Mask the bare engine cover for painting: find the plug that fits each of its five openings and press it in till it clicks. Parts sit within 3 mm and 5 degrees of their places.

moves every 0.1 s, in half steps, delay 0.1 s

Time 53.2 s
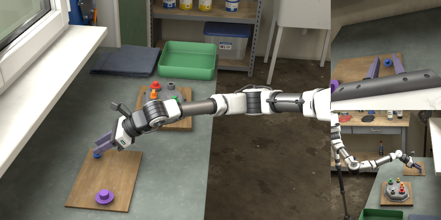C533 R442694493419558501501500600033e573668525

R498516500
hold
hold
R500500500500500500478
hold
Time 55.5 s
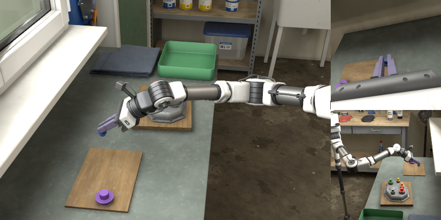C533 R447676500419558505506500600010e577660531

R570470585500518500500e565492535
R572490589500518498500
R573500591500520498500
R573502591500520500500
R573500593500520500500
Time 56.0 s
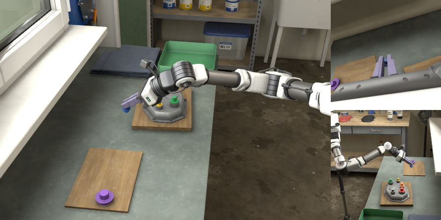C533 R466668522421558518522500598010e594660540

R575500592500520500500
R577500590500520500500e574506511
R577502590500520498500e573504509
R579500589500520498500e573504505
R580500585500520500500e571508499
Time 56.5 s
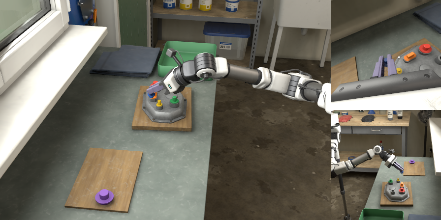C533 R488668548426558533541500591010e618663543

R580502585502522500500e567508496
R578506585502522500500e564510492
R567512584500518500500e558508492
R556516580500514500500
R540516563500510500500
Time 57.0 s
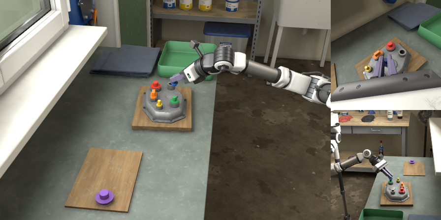C533 R508670570433558546556500583010e634665541

R526512544500508500500
R513508524
R504502509
hold
hold
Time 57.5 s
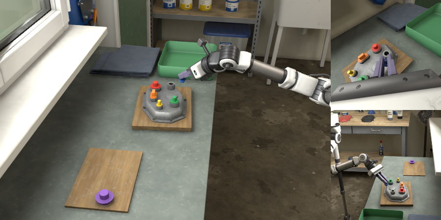C533 R513672578435558549560500580010e637666540

hold
hold
R500500498
hold
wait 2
R482502512
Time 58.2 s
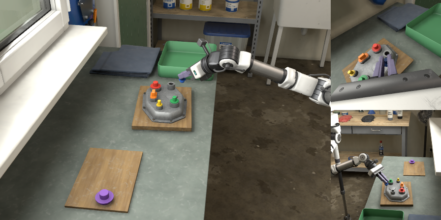C533 R513672577435558549560500580010e637666540

R464504524
R454506532
R456510534
R469518525
R483526514
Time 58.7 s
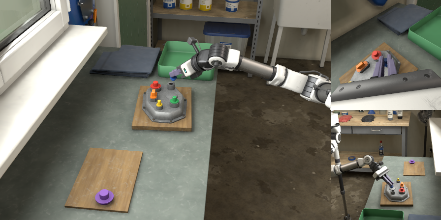C533 R503675585435558549560500580010e627664542

R493526506
R498522500
R500520500
R500520500
R500532500497500497500
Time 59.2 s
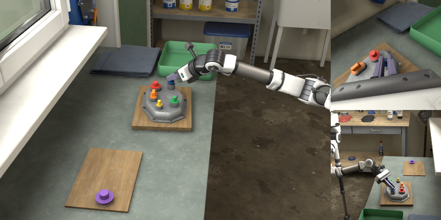C533 R503679585434557549560500580010e627667541

R498546500494500493500
R496556501492500491500
R496566501492500490500
R498556500
hold
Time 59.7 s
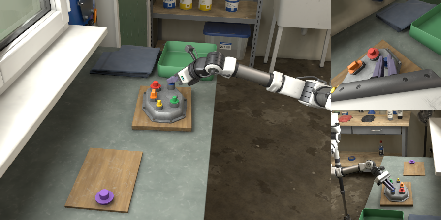C533 R503682585435558549560500580010e627669540

hold
R498540500492500491500e497496503
R498524500495500495500e499492504
R498510500497500497500
R498498500498502498500
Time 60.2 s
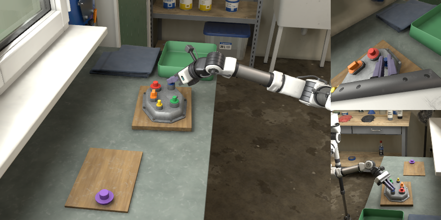C533 R503682585434558549560500580010e628668540

R498496500
R498496500500500500500
hold
hold
R500496500500500502516
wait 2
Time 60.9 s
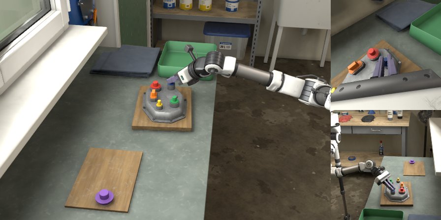C533 R503682585435559549560500580010e627667541

hold
hold
hold
R500498500
R503482497
R507464494500500498534
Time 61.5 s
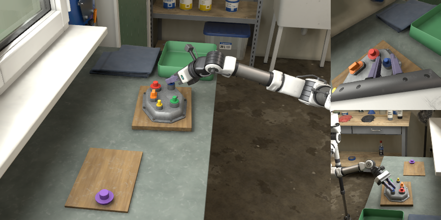C533 R502681585435558549560500580026e627667541

R518446488
R528432478
R546434466
R558442457
R562458456e554490496
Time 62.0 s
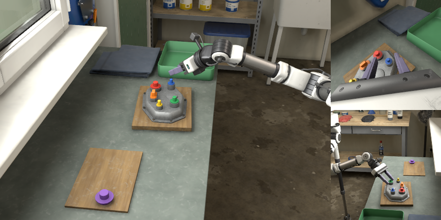C533 R510666579435558549560500580060e634662542

R558470457
R548480465
R534488476500500500500
R516496488
R505500495
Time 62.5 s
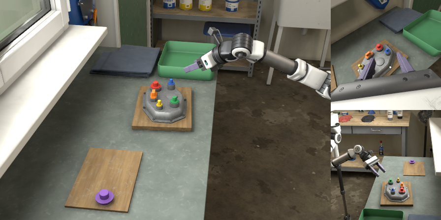C533 R522659571435558549560500580060e643661541

R500500498
hold
hold
hold
hold
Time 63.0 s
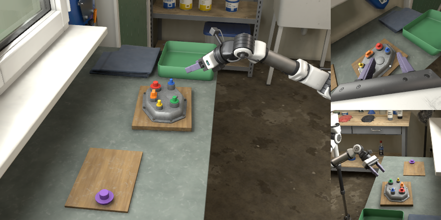C533 R522659570435558549560500580060e643661541

hold
hold
hold
hold
hold
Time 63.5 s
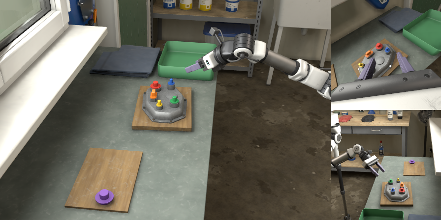C533 R522659570435558549560500580060e643661541

done
